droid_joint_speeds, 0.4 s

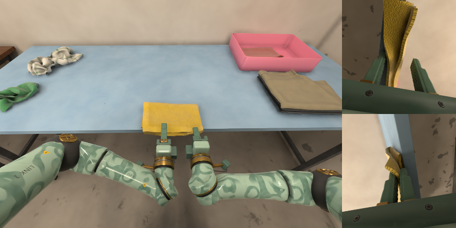R joints 48 31 -92 117 -9 -107 38, 481 -96 17, 98 0 -21, -21 -1 -98, 6. L joints 66 11 -118 101 15 -135 72, 489 26 14, 100 2 -3, 3 -3 100, 45. Torso joints 256. Base. Head 0 50. Camera 178 0 486, 64 0 -77, 0 -100 0

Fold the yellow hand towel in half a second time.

[0.00, 0.00, 0.00, 0.00, 0.00, 0.00, 0.00, 0.94, 0.01, 0.11, 0.01, 0.13, -0.04, -0.03, 0.00, 0.63, 0.000, 0.000, 0.000, 0.000, 0.00, 0.00]
